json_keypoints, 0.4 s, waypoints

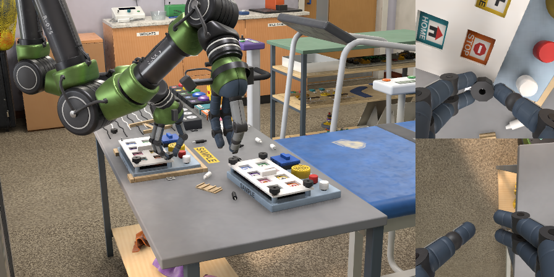R 378 -548 1074, 0 0 -100, -4 100 0, 20, tips 0 -19 145, 12 18 147, -12 18 147. L 404 31 866, -3 -1 -100, 97 26 -3, 17, tips 0 17 145, 12 -17 146, -12 -17 147. Base. Camera 48 -1457 1387, 29 91 -30, 95 -31 -3
{"right": {"points": [377.6, -547.7, 1193.5, 378.8, -567.5, 1073.5, 377.4, -527.5, 1073.6], "thumb": [0.0, -19.0, 145.0], "index": [11.5, 18.1, 146.5], "middle": [-11.5, 18.0, 146.6]}, "left": {"points": [408.1, 32.4, 985.9, 422.3, 36.2, 865.3, 386.3, 26.6, 866.6], "thumb": [0.0, 17.1, 145.4], "index": [11.5, -17.4, 146.1], "middle": [-11.5, -17.1, 146.7]}, "base": [0.0, 0.0, 0.000]}

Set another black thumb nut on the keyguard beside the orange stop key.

{"right": {"points": [377.5, -547.6, 1193.6, 378.7, -567.7, 1073.6, 377.3, -527.4, 1073.6], "thumb": [0.0, -18.8, 145.2], "index": [11.5, 18.1, 146.4], "middle": [-11.5, 17.7, 146.7]}, "left": {"points": [408.3, 35.4, 996.0, 426.6, 40.6, 875.3, 382.4, 28.3, 876.8], "thumb": [0.0, 22.1, 144.9], "index": [11.5, -22.0, 145.7], "middle": [-11.5, -22.0, 146.2]}, "base": [0.0, -0.1, 0.000]}
